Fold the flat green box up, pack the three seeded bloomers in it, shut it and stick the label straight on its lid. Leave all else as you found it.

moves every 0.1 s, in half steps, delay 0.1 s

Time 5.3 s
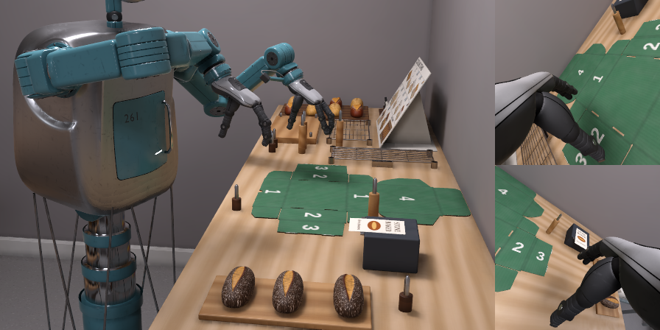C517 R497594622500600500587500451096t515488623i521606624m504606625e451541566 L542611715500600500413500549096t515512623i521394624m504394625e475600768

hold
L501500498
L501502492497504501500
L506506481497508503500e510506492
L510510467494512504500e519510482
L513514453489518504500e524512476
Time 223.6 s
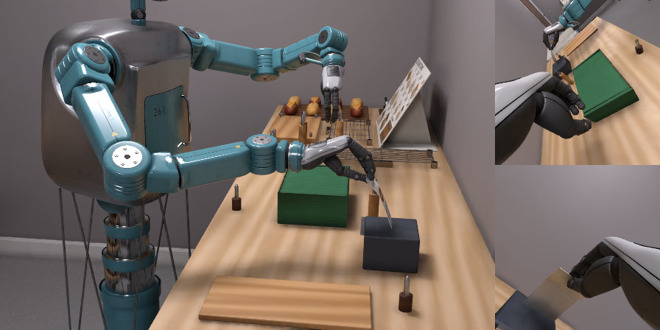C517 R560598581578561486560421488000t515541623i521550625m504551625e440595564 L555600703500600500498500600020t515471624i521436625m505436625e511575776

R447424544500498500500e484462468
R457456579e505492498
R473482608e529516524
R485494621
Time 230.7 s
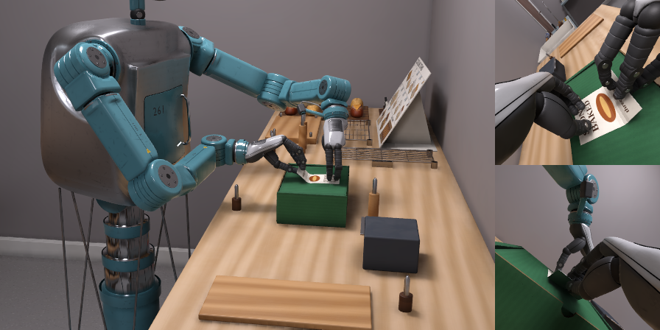C517 R532623660578561488561421490010t515533624i522557626m504558625e449617601 L552626655500600499498501600020t515471624i521436625m504435625e520590741

Rt500492500
hold
Lt499498500
Rt501500500
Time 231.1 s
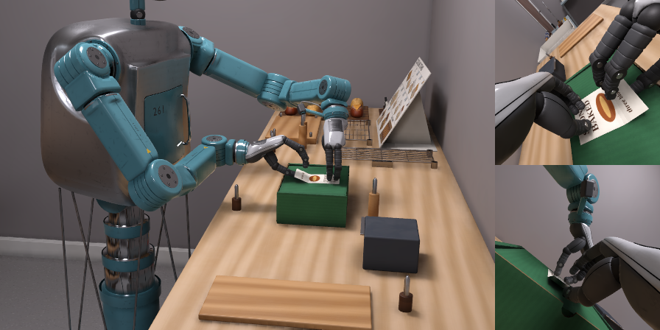C517 R532624659578561487561421490024t515524624i522564626m504563625e449617601 L552626655500600500498500600020t515471624i521436625m505435625e520590741

hold
Rt501502500 Li501499501m499500501
Rt500502500
Rt500503500
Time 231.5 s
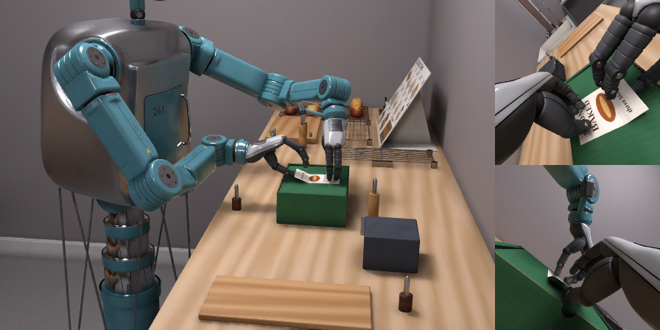C517 R532623659578561487561421490024t515525624i522564626m504563625e449617601 L552626655500600500498500600020t515471625i521435626m504435626e520590741

Li500499500
Rt500502500
Rt501502500
R497502501
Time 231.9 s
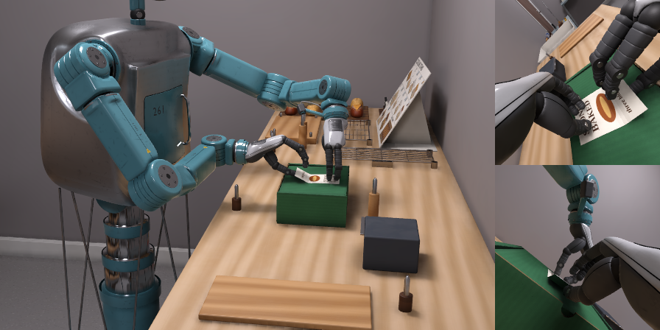C517 R532623659578561488561421490021t515527624i522564626m504563625e449617601 L552626655500600499498501600020t515471625i521435626m504436626e520590741

R488500501
R479500503 Lm501500500
R469496506t500501500
R464496508 L501516503t497498500
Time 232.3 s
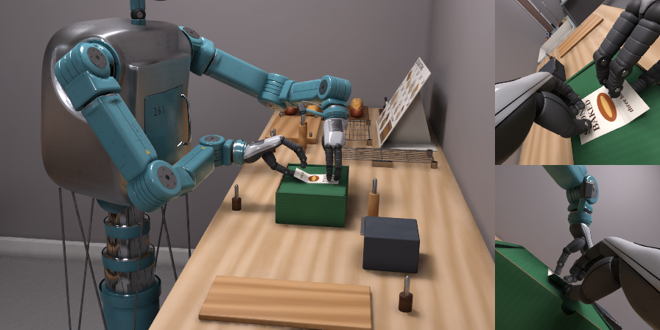C517 R530624660578561487561421490020t516528624i522564626m504563625e447618601 L551626655500600499498501600019t517470624i521435626m504436626e520590741

R463496509t499501500 Lm500499500
R465496508 Lt496500500i499500500
R474498504 Lt496502500
R488502501t500501500 Lt496503500
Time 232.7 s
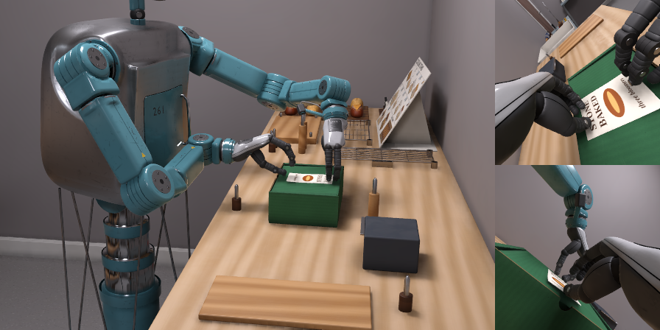C517 R522623661578561488561421490019t515529625i522564626m504563625e444620601 L551626655500600499498501600017t517468624i521435626m504435626e520590741

Lt496503500m500501500
Lt496503500
Lt496503500
Lt496504500m499500500
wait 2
L505512504503500499500t497504501i501499500
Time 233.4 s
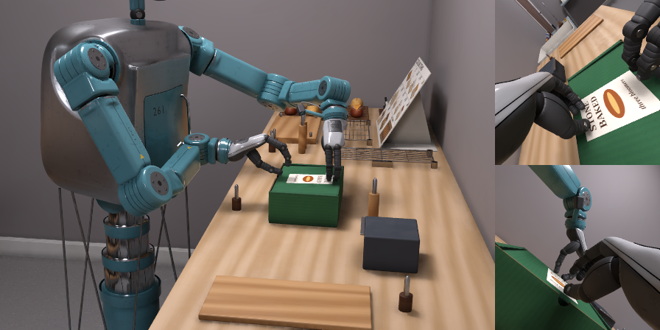C517 R521623661578561487561421490018t515530624i522564626m504563625e443620601 L551627655500600499498501600019t514470624i521436625m504436625e520590741

Lt498504501
hold
R502502501 Lt498504501
L502512505m501499500
R502500496
R499492478e500492476 L502500505
R494482455e497486454 L496490505t499505501
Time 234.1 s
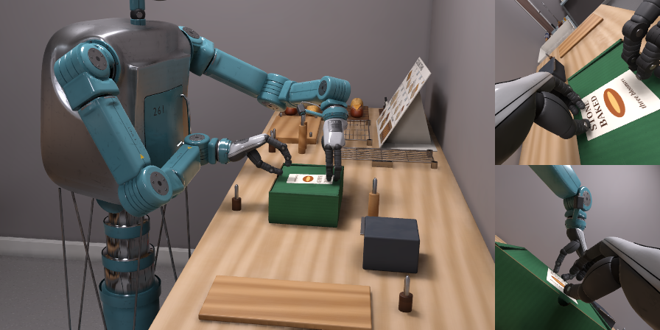C517 R521622659578561487561421490018t515530624i522564626m504563625e443620599 L552627655500600500498500600020t513471624i522435625m504435625e520590741

R490472434 L464488506500502500500t500504501e499496522
R489468418 L437494509500504500500t502499500
R494466412 L451504506t502497500
R499466410 L481512502
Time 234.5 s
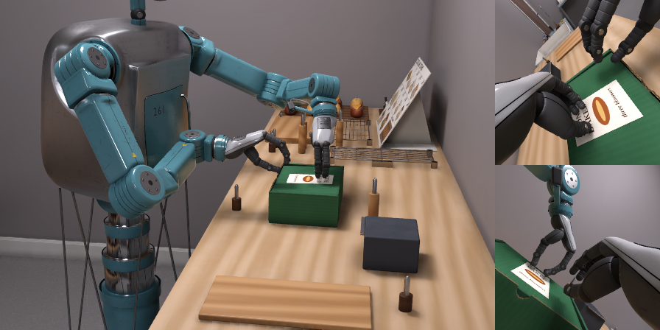C517 R519616643578562488561421490018t515530624i522564626m504563625e439615584 L543625657501600500500500600022t514473625i522435625m505435625e519591745

R502468409e472456421 L498514499
R500468412e470452425 L500512500
R499474429e472460441
R501482450 L500506500
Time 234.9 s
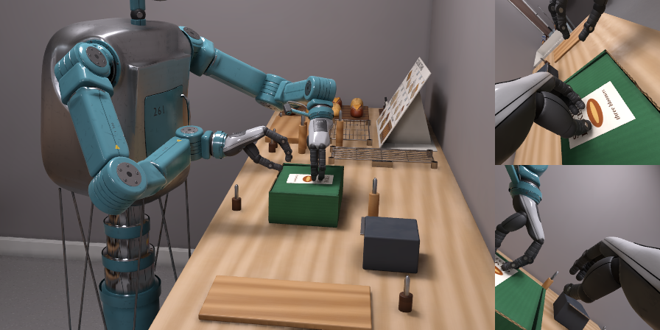C517 R519609625578562488561421490018t515530624i522564626m504563625e433605568 L542627657500600500500500600021t515471625i522435625m505435625e518591746

R503490473 L500498500
L496492500
L476488504
L455494508
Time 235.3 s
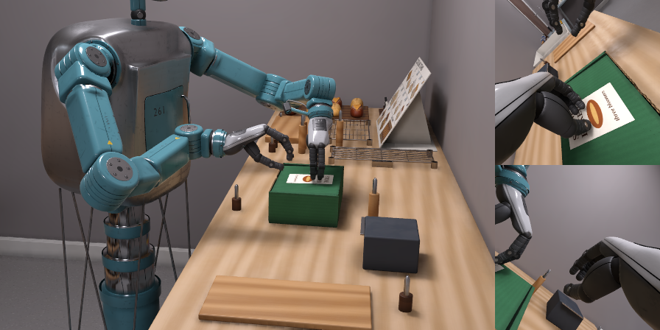C517 R520608622578561488561421490018t515530624i522564626m504563625e431603566 L540625657500600500500500600021t515471625i522435625m505435625e518591747

L464504508
L488512503
R500502500 L500514500
L500512500
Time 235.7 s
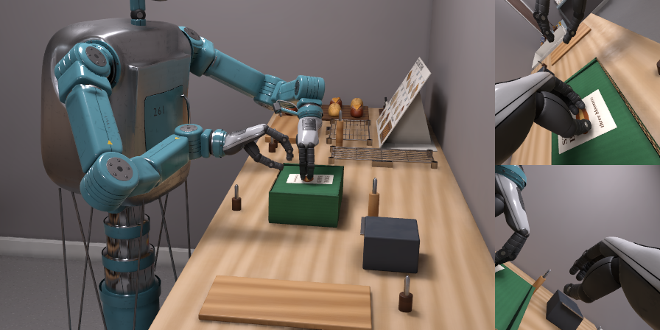C517 R520608622578562488561421490018t515530624i522564626m504563625e431604566 L536627658500600500500500600021t515471625i522435625m505435625e517593749

hold
L500506500
L500498500
L496490500m499501500
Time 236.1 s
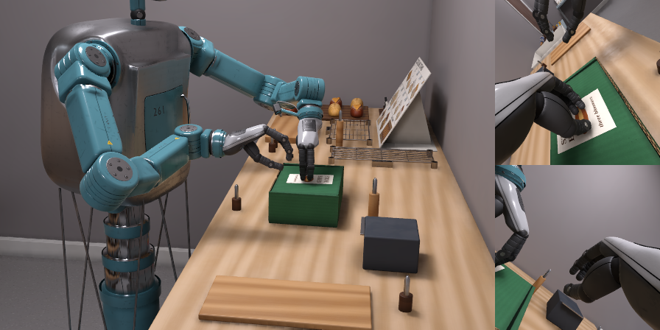C517 R520608622578562488561421490018t515530624i522564626m504563625e431604566 L535627658500600500500500600020t515471625i522435625m505435625e517593749

L472488505
L452494509
L464506508
L488512503
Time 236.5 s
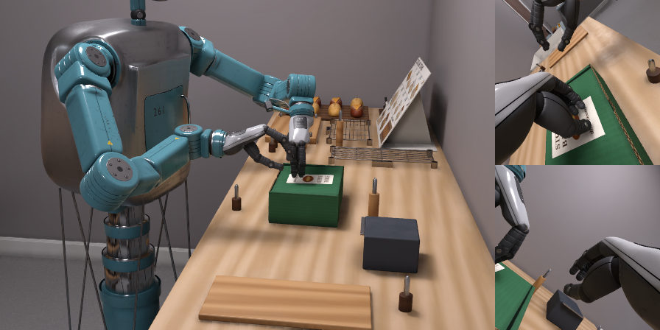C517 R520608622578561488561421490018t515530624i522564626m504563625e431604566 L529626659500600500500500600020t515471625i522435625m504436625e516593751

L498514499
L500510500
hold
L500506500
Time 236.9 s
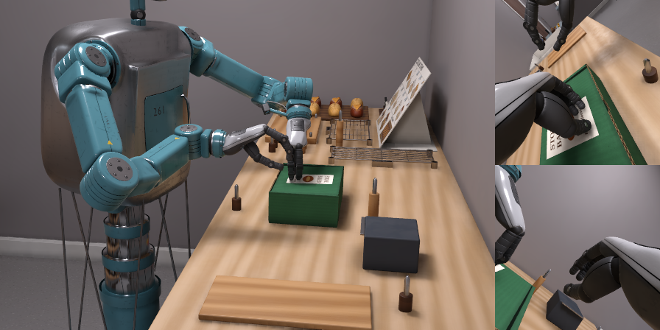C517 R520608622578561487561421490018t515530624i522564626m504563625e431604566 L528627659500600500500500600020t515471625i522435625m504436625e515594752

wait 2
Rt500495500i500505500m500506500 L500486500497500501500t501506499i500495500m501494500
Rt500489500i500511500m500512500 L501466503496498500500t501513499i500489500m501488500
Rt500484500i500515500m500515500 L507444514494494499500t500517500i499485500m500485500
Rt500484500i500516500m500516500 L512438527494492499500t500515500i499485500m500485500
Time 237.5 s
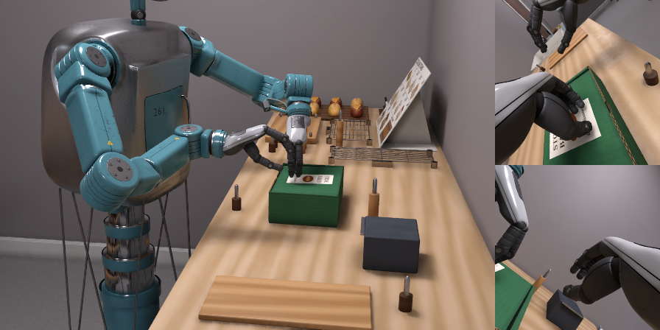C517 R520608622578562488561421490033t515523625i522571626m504571625e431604566 L528622660500600498499502600036t515479624i522428625m504428625e516592753

L524446544494492499500i500491500
L532458556494492499500t500504500
L535466564494492499500
L536470567494492499500
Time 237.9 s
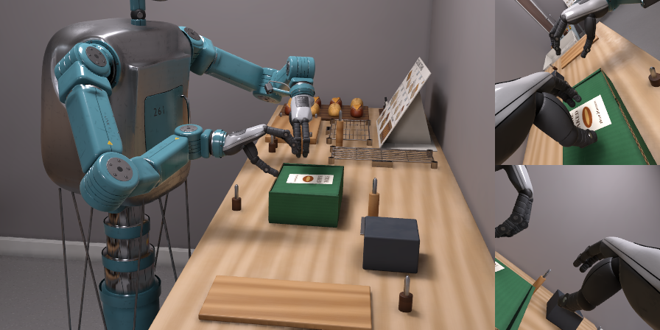C517 R520608622578561488561421490059t515510625i522584626m504584625e431604566 L534612670501600493493507600060t515491624i521416625m504416625e514586764

L537472568496492500500
L537474568496492500500
L536472565496492500500
L535474564496494500500e477468547
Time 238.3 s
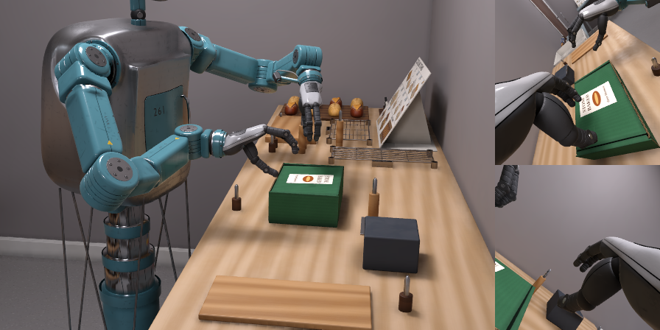C517 R520608622578561488561421490060t515510625i522585626m504584625e431604566 L541605684502599489487511599060t515491624i521416625m504416625e509581776

L529478553496494500500
L520484538496496500500
L511494518
L504498506
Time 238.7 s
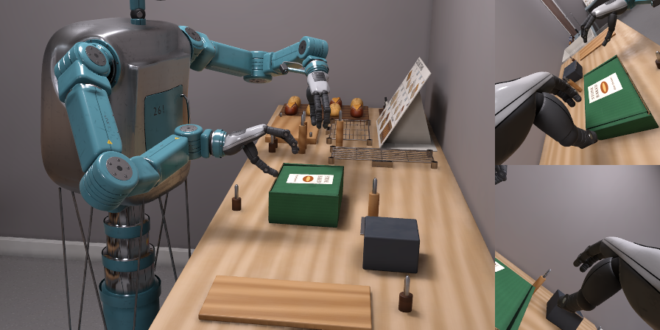C517 R520608622578562488561421490060t515510625i522585626m504584625e431603566 L547601694502599486483514598060t515491624i521416625m504416625e506577781

L500500500
hold
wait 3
R498500499
hold
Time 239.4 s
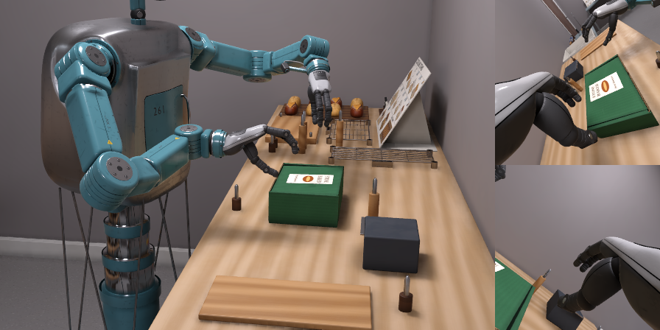C517 R520608622578561488561421490060t515510625i522585626m504584625e431603566 L547601694502599486484514598060t515491624i521416625m504416625e506577781

hold
hold
hold
hold
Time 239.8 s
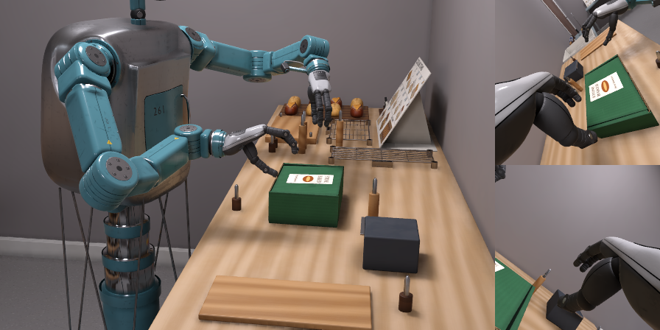C517 R520608622578562488561421490060t515510625i522585626m504584625e431603566 L547601694502599486484514598060t515491624i521416625m504416625e506577781

hold
hold
hold
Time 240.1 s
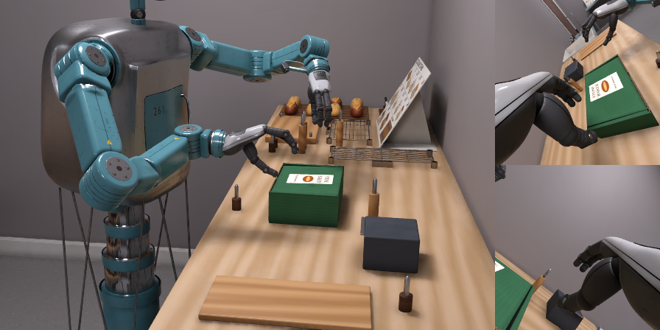C517 R520608622578562487561421490060t515510625i522585626m504584625e431603566 L547601694502599486484514598060t515491624i521416625m504416625e506577781

hold
hold
hold
hold
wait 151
done
